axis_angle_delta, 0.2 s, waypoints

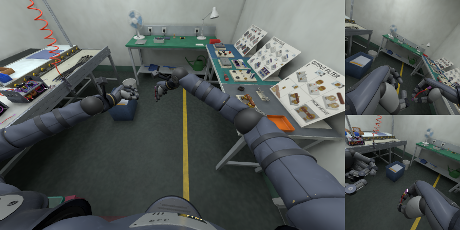R 621 148 313, -21 37 -90, 91 42 -4, 0, tips 15 39 124, 17 55 125, 7 45 63, -10 43 56, -22 42 51. L 585 228 371, 43 -79 -44, -88 -48 0, 8, tips 18 -30 107, 18 -63 108, 6 -44 74, -9 -40 66, -21 -39 60. Base. Head 6 49. Camera 128 8 744, 66 7 -75, 10 -100 0

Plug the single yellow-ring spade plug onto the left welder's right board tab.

right position: 0.0 0.0 0.0; thumb: 0.1 1.0 -0.3; index: 0.1 -0.9 -0.3; middle: 0.0 0.0 0.0; ring: 0.0 0.0 0.0; little: 0.1 -0.1 0.1
left position: 0.0 0.0 0.0; gripper: 0.9; thumb: 0.0 0.0 0.0; index: 0.0 0.0 0.0; middle: 0.0 0.0 0.0; ring: 0.0 0.1 0.0; little: 0.0 0.0 0.0
base: 0.6 0.0 0.4
